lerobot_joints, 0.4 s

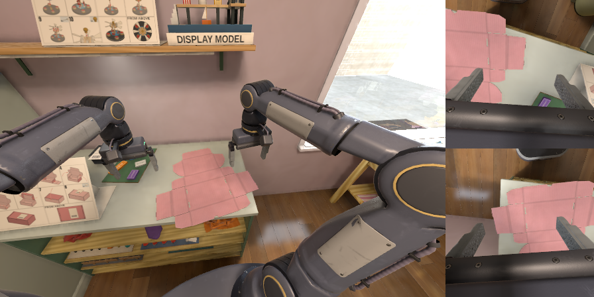R joints -3 4 14 89 -20 93 17, 385 -226 343, 0 0 -100, 0 100 0, 110. L joints -18 21 4 76 -20 90 23, 466 150 321, 0 0 -100, 0 100 0, 110. Torso joints 544. Base. Head -18 40. Camera 53 -27 708, 73 -23 -64, -30 -95 0
{"right_j1.pos": -3.1, "right_j2.pos": 4.2, "right_j3.pos": 13.8, "right_j4.pos": 89.1, "right_j5.pos": -20.2, "right_j6.pos": 92.7, "right_j7.pos": 17.0, "right_grip.pos": 100, "left_j1.pos": -17.9, "left_j2.pos": 21.5, "left_j3.pos": 4.2, "left_j4.pos": 76.2, "left_j5.pos": -20.1, "left_j6.pos": 90.2, "left_j7.pos": 23.2, "left_grip.pos": 100, "t1.pos": 544.1, "forward.pos": 0.0, "left.pos": 0.0, "turn_left.pos": 0.0, "pan.pos": -17.7, "tilt.pos": 40.0}

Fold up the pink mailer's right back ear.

{"right_j1.pos": -3.2, "right_j2.pos": 4.3, "right_j3.pos": 13.9, "right_j4.pos": 89.1, "right_j5.pos": -20.2, "right_j6.pos": 92.8, "right_j7.pos": 17.3, "right_grip.pos": 100, "left_j1.pos": -17.7, "left_j2.pos": 21.3, "left_j3.pos": 4.2, "left_j4.pos": 76.3, "left_j5.pos": -20.0, "left_j6.pos": 90.1, "left_j7.pos": 23.0, "left_grip.pos": 100, "t1.pos": 544.0, "forward.pos": 2.5, "left.pos": -69.4, "turn_left.pos": -0.1, "pan.pos": -17.7, "tilt.pos": 40.0}
